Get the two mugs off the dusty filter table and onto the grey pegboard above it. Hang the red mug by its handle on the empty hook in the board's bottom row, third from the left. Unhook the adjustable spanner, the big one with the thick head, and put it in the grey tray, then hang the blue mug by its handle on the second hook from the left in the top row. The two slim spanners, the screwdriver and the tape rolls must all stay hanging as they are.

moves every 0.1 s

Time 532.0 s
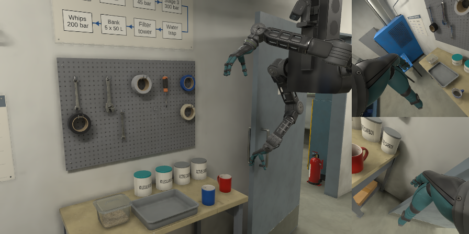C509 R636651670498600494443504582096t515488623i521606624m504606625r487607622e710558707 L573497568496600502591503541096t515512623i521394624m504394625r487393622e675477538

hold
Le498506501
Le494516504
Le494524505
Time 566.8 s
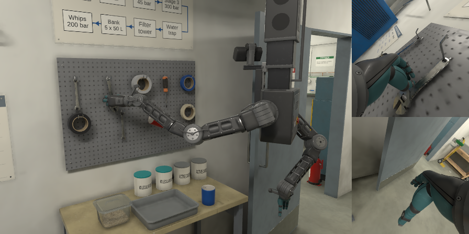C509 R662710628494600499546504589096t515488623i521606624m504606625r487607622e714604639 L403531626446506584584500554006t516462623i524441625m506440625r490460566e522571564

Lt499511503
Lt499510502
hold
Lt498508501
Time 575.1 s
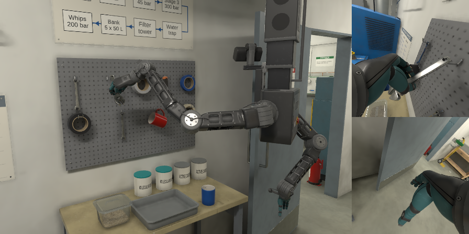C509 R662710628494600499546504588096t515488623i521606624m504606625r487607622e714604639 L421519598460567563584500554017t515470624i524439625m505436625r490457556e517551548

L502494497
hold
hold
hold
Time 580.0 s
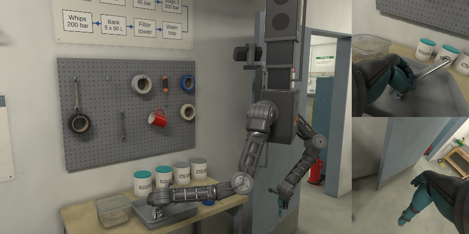C509 R662710628494600499546504588096t515488623i521606624m504606625r487607622e714604639 L478664571533571562589500454017t514470624i523439625m506436625r490457556e570616522

L504507509485499508500
L504507508485500508500
L504508508485500508500
L503507509485500508500
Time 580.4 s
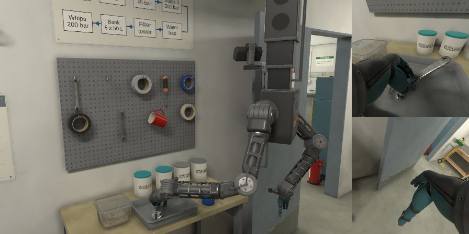C509 R662710628494600499546504588096t515488623i521606624m504606625r487607622e714604639 L480668574524586546589500454017t514470624i523439625m506436625r490457556e575617520

L504509508485500508500
L504509507485500507500t505475491i499512496
L503510506485500507500
L502510506485500508500
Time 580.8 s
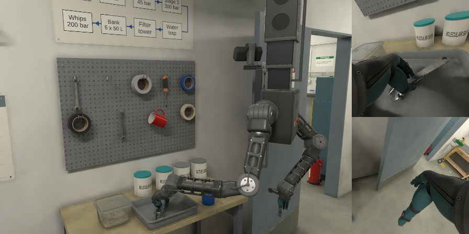C509 R662710628494600499546504588096t515488623i521606624m504606625r487607622e714604639 L481672575516594530589500454017t515470624i523439625m506436625r490457556e578618519

L502511506485500508500
L502511505486500507500
L502510504488500506500t502476491
L501507503490500506500
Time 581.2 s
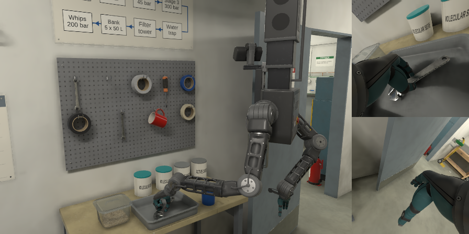C509 R662710628494600499546504588096t515488623i521606624m504606625r487607622e714604639 L481677577505599509589500454017t515470624i523439625m506436625r490457556e580619521

L501504501493500504500
L501503501496500502500
L500501500498500501500
hold
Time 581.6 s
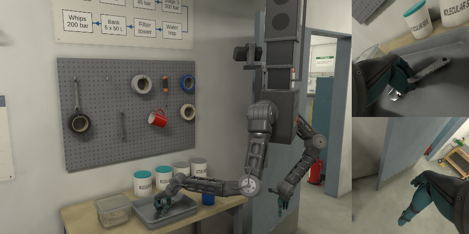C509 R662710628494600499546504588096t515488623i521606624m504606625r487607622e714604639 L482678577501600504589500454017t515470624i523439625m506436625r490457556e581620523

L499499500499500500500
hold
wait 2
L500500500t501482494i499509497m500508497
Lt500494498i500503499m500503499
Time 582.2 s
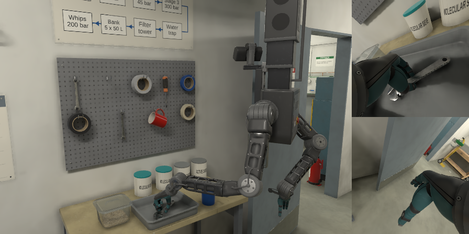C509 R662710628494600499546504588096t515488623i521606624m504606625r487607622e714604639 L481678577502600503589500454017t515470624i523439625m506436625r490457556e581620523

L500499500t500501500i500499500m500499500
Lt500503500i500497500m500497500
Lt500504500i500495500m500495500
Lt500517500i500483500m500484500r500502504
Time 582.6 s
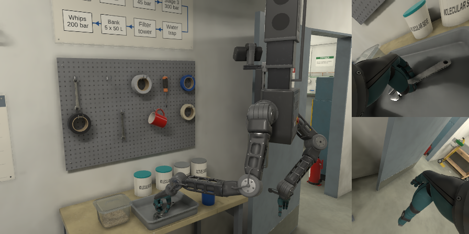C509 R662710628494600499546504588096t515488623i521606624m504606625r487607622e714604639 L481678577502600503589500454022t515472624i524437625m506434625r490457556e581620523

Lt500519500i500480500m500483500r500501505
Lt500514500r500501505
Lt500506500r500501506
Lm500498500r500501505
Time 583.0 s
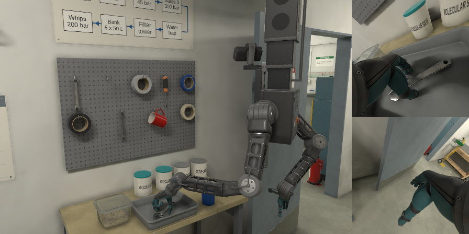C509 R662710628494600499546504588096t515488623i521606624m504606625r487607622e714604639 L481678577502600503589500454058t515490624i524417625m506417625r490458561e581620523

Lr500501504
hold
hold
hold
L500497500
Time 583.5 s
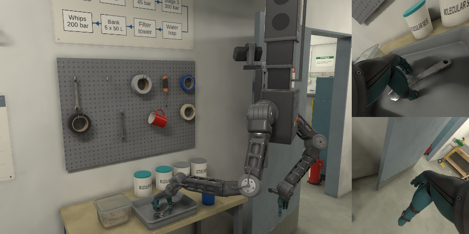C509 R661710628494600499546504588096t515488623i521606624m504606625r487607622e714604639 L481678577502600503589500454060t515491624i524416625m506416625r490460566e581620523

L500488500
L500476500
L501462500501499500500
L504454501501497500500
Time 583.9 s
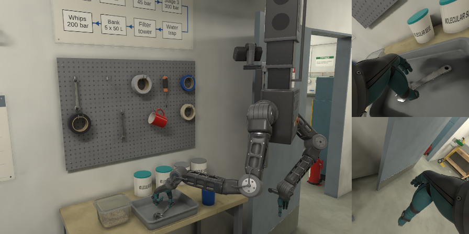C509 R661710628494600499546504588096t515488623i521606624m504606625r487607622e714604639 L482667577501600504589500455060t515491624i524416625m506416625r490460566e581619521

L512453503504493501500
L520457505506489502500e524507504
L527470506508486503500
L530482507509484503500
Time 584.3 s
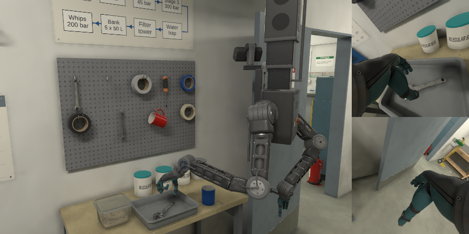C509 R662710628494600499546504588096t515488623i521606624m504606625r487607622e714604639 L490652579497599512595507470060t515491624i524416625m506416625r490460566e590621522

L532491507510483503500e547506513
L532493508510482504500e545500506
L532494508510482504500e541496498
L532494508510483504500e539493495
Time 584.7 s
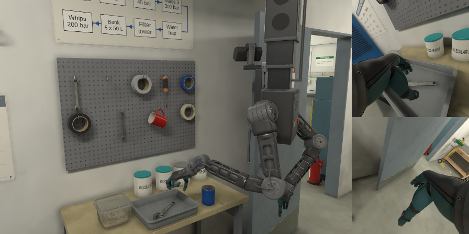C509 R662710628494600499546504588096t515488623i521606624m504606625r487607622e714604639 L502649583487596524599514495060t515491624i524416625m506416625r490460566e608622524

L532494508510483504500e538492497
L532494509510483504500e538491501
L531496509510483503500e537490504
L530498509510483503500e536489506
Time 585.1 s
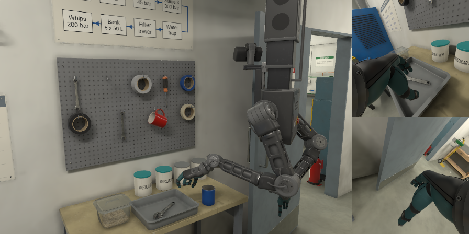C509 R662710628494600499546504588096t515488623i521606624m504606625r487607622e714604639 L514646586476591533596518521060t515491624i524416625m506416625r490460566e623619524

L530500510510482504500e535488508
L530502511510482504500e534488509
L532503511510482504500e532487508
L533502510510483503500e529485505
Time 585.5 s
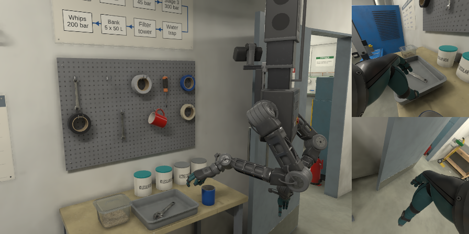C509 R662710628494600499546504588096t515488623i521606624m504606625r487607622e714604639 L525646590464586537588518544060t515491624i524416625m506416625r490460566e637614527

L534501508510483504500e525485502
L533499507510483504500e519486498
L533501507511482504500e512490495
L533502508511482504500e505494494
